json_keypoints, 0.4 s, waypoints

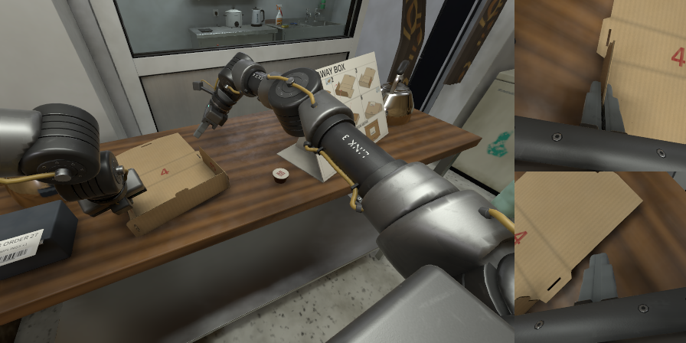R 792 -176 57, 26 59 -76, 91 -42 -2, 0. L 599 68 34, 55 0 -83, 15 -98 9, 1. Base. Head -29 40. Camera 125 -41 439, 67 -37 -65, -48 -88 0
{"right": {"points": [760.6, -247.1, 147.9, 782.6, -171.6, 56.7, 800.8, -179.9, 56.3]}, "left": {"points": [533.2, 67.8, 133.6, 601.1, 57.8, 34.5, 597.9, 78.8, 32.5]}, "base": [0.0, 0.0, 0.000], "head": [-0.501, 0.703]}

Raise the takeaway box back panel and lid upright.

{"right": {"points": [759.1, -257.9, 115.4, 769.3, -179.1, 25.0, 788.7, -184.1, 25.0]}, "left": {"points": [530.7, 81.4, 132.2, 600.2, 61.4, 35.9, 597.2, 81.1, 31.8]}}
